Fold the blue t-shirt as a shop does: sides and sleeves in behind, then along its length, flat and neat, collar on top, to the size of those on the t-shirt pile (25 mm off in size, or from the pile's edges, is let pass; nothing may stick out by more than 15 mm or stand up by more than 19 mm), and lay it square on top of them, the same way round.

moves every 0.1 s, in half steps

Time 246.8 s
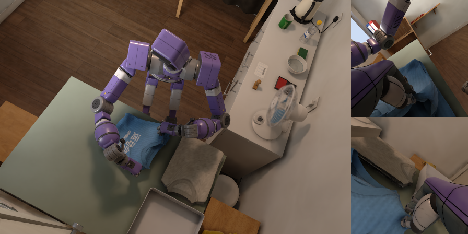C565 R514882338508600497590491457002t516528624i521547624m503545624r487547622e464854415 L550881396483598505594518470000t516460625i521449626m505449626r487453621e635873416

hold
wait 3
R491486504498500499500 L491484504
R481472508 L481468510500502500500
R477466510499500498500 L476460512500504500500
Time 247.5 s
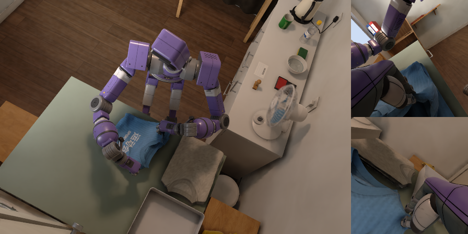C565 R512879339508600496590491457002t516528624i521547624m503545624r487547622e463853415 L548876397483598505594518469000t516460625i521449626m505449626r487453621e633872414

R477468510 L478458513500504500500
R479466511499500498500e479484509 L478458513
R479466511499500498500e479484509 L476460512500502500500
R479466511499500496500e481486508 L476460512500504500500
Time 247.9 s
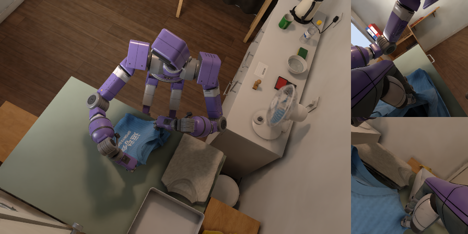C565 R507871342510599495590488457002t516528624i521547625m503545624r487547622e458850417 L543868400483598505593517467000t516460625i521449626m505449626r487453621e627869408

R477468510 L476458512
R477468509 L478460513500502500500
R479468509499500498500 L478462513500502500500
R476468512 L471462515
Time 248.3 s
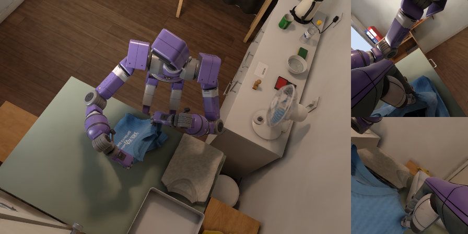C565 R503865344513599494589486457002t516528624i521547625m503545624r487547622e455848419 L538859402484598506592517466000t516460625i521449626m505449626r487453621e621866402

R469468515 L466462518
R465470516501500498500 L462464519
R467470516 L462464519
R467470514499500498500 L464464520
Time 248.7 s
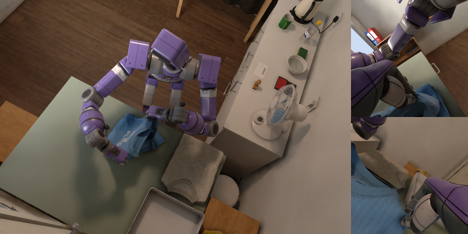C565 R496858347514599494589485457002t516528624i521547625m503545624r487547622e451846421 L530852406484598506592517466000t516460625i521449626m505449626r487453621e612861396

R469470515499500498500 L464464520
R467470516499500498500 L464464520e465464476
R471472515 L466468518e477456476
R479482509501500498500 L479478511e490468483
